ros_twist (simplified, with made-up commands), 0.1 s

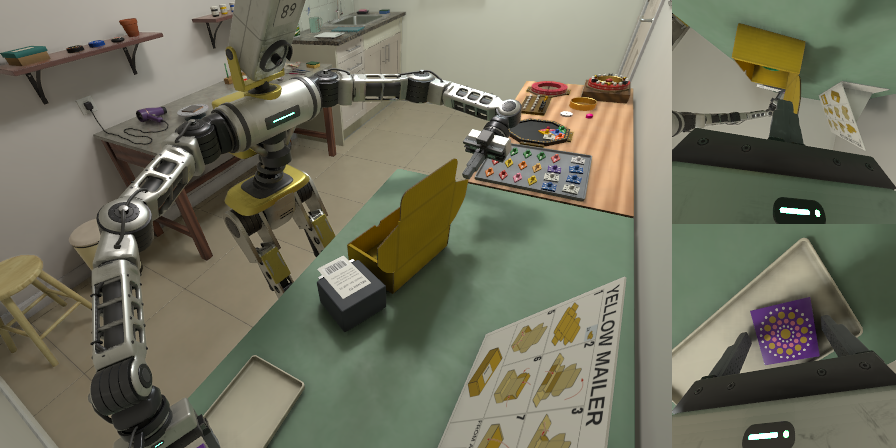R 526 -615 23, 34 -6 -94, -18 -98 0, 98. L 528 265 165, -4 -87 -50, 100 -5 0, 0. Base. Camera 875 -536 672, -59 52 -62, 72 69 -10

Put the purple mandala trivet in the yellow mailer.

right_twist: {linear: {x: 0.004, y: -0.004, z: -0.005}, angular: {x: 0.00, y: 0.00, z: 0.00}}
right_gripper: {position: 0.098}
left_twist: {linear: {x: 0.000, y: 0.000, z: 0.000}, angular: {x: 0.00, y: 0.00, z: 0.00}}
left_gripper: {position: 0.000}
cmd_vel: {linear: {x: 0.000, y: 0.000}, angular: {z: 0.00}}
